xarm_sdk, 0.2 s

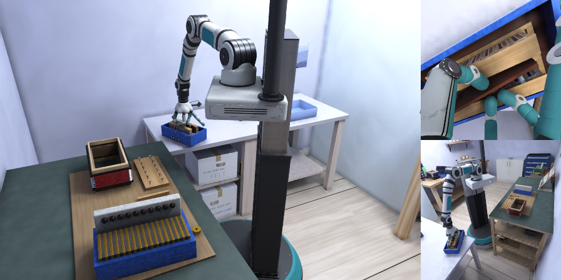R 379 -488 753, 0 0 -100, 43 90 0, 20, tips 0 -18 133, 113 -37 129, 10 15 132, -10 15 132, -113 -37 129. Base. Camera 36 1231 1510, 10 -89 -44, -99 -10 -1
arm.set_servo_cartesian([378.9, -488.4, 752.9, -180.0, 0.1, 154.3])
arm.set_gripper_position(107)
arm.move_thumb(0.0, -18.3, 132.5)
arm.move_index(113.0, -36.5, 129.1)
arm.move_middle(10.1, 14.6, 132.2)
arm.move_ring(-10.4, 14.5, 132.4)
arm.move_little(-112.9, -37.0, 129.1)
base.move(0.0, 0.0, 0.0)

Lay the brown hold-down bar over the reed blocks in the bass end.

arm.set_servo_cartesian([379.1, -488.5, 751.7, -180.0, 0.1, 154.3])
arm.set_gripper_position(110)
arm.move_thumb(0.0, -18.6, 131.8)
arm.move_index(112.4, -36.7, 128.6)
arm.move_middle(10.4, 14.6, 132.0)
arm.move_ring(-10.8, 14.4, 132.0)
arm.move_little(-112.1, -36.6, 128.9)
